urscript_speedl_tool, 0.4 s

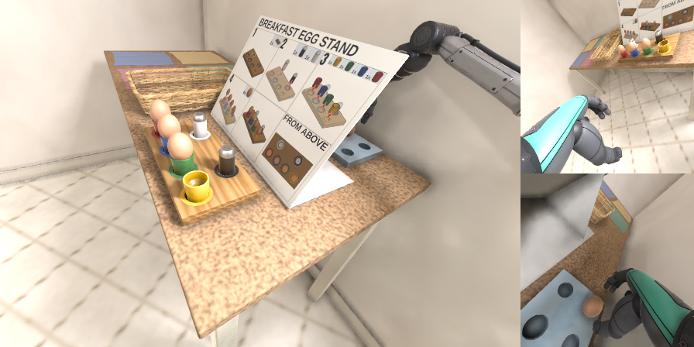R 286 222 557, 12 99 7, -54 1 84, 62, tips 15 9 124, 24 85 125, 6 85 125, -10 40 66, -22 39 60. L -421 118 21, 1 100 1, -5 1 -100, 62, tips 15 -8 124, 24 -85 126, 6 -85 125, -10 -41 66, -22 -39 59. Base. Head -18 20. Camera 1107, 7 65 76, 99 -11 0

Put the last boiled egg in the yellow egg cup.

speedl(in_tool([0.004, -0.001, 0.025, 0.00, 0.00, 0.00]), a=5) # right
rq_move(90) # right
set_thumb([0.000, 0.000, 0.000]) # right
set_index([0.000, 0.000, 0.000]) # right
set_middle([0.000, 0.000, 0.000]) # right
set_ring([0.000, 0.000, 0.000]) # right
set_little([0.000, 0.000, 0.000]) # right
speedl(in_tool([0.000, 0.000, 0.000, 0.00, 0.00, 0.00]), a=5) # left
rq_move(89) # left
set_thumb([0.000, 0.000, 0.000]) # left
set_index([0.000, 0.000, 0.000]) # left
set_middle([0.000, 0.000, 0.000]) # left
set_ring([0.000, 0.000, 0.000]) # left
set_little([0.000, 0.000, 0.000]) # left
set_base([0.000, 0.000, 0.000])
set_head([0.00, 0.00])
